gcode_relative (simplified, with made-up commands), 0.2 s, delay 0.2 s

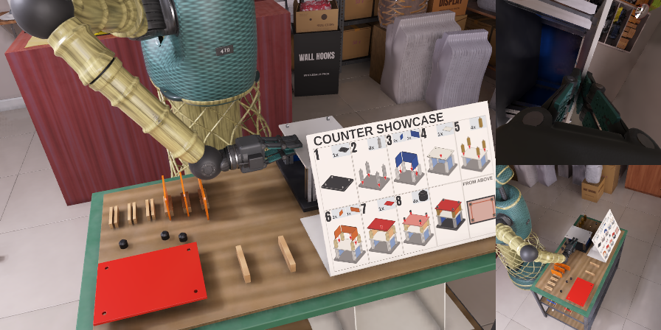R 652 7 919, 16 99 0, 0 -1 100, 6. Camera 1474 -425 1491, -78 29 -56, 39 92 -8

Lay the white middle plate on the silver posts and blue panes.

G91 G1 X0.3 Y0.1 Z-0.6 A0.0 B0.0 C0.0 S0.1
